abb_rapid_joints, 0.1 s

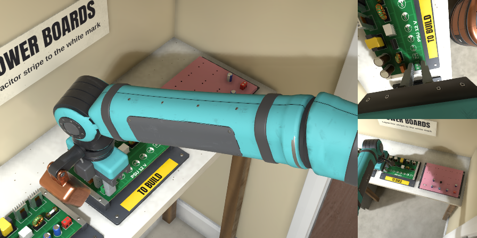R joints -19 9 101 -5 70 -77, 700 204 29, 1 -8 -100, -99 -13 0, 19. Camera 173 539 873, 48 -48 -73, -68 -73 3
MoveAbsJ [-19.2,9.4,101.3,-4.7,70.0,-76.7], vmax, fine, tool0;
g_MoveTo 18.8;

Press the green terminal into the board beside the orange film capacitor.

MoveAbsJ [-19.2,9.5,101.1,-4.7,70.4,-76.8], vmax, fine, tool0;
g_MoveTo 23.8;
